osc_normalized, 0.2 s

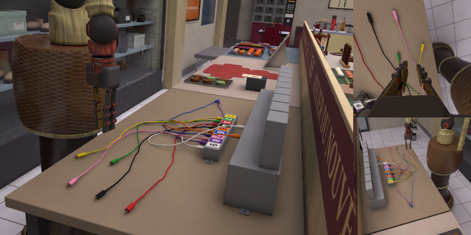R 344 -291 110, 1 1 -100, -97 24 -1, 26. Base. Camera 838 -1136 486, -28 90 -34, 94 32 7

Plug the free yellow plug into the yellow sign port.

[-0.200, -0.114, -0.129, 0.002, -0.002, -0.211, 0.60, 0.000, 0.000, 0.000]
